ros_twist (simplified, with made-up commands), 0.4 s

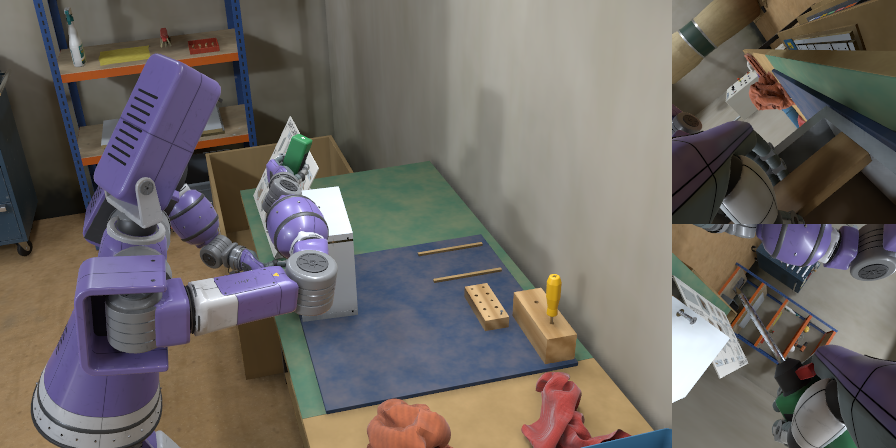R 410 375 1226, 75 66 -6, -66 75 -4, 0, tips 14 39 122, 24 60 121, 5 48 122, -13 56 122. L 366 346 961, 100 -7 1, 7 99 9, 33, tips 15 -21 124, 20 -69 126, 4 -69 125, -13 -67 121. Base. Camera 191 -1273 1999, 15 86 -49, 98 -21 -6

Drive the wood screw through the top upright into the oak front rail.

right_twist: {linear: {x: -0.006, y: -0.003, z: 0.039}, angular: {x: 0.00, y: -0.42, z: 0.00}}
right_gripper: {position: 0.000}
right_thumb: {thumb_x: 0.003, thumb_y: -0.001, thumb_z: 0.000}
right_index: {index_x: 0.000, index_y: 0.000, index_z: 0.000}
right_middle: {middle_x: 0.000, middle_y: 0.000, middle_z: 0.000}
right_ring: {ring_x: 0.000, ring_y: 0.000, ring_z: 0.000}
left_twist: {linear: {x: 0.003, y: -0.006, z: 0.002}, angular: {x: 0.00, y: 0.00, z: 0.02}}
left_gripper: {position: 0.018}
left_thumb: {thumb_x: 0.000, thumb_y: 0.000, thumb_z: 0.000}
left_index: {index_x: 0.000, index_y: 0.000, index_z: 0.000}
left_middle: {middle_x: -0.002, middle_y: 0.002, middle_z: -0.004}
left_ring: {ring_x: 0.000, ring_y: -0.002, ring_z: 0.003}
cmd_vel: {linear: {x: 0.000, y: 0.000}, angular: {z: 0.000}}
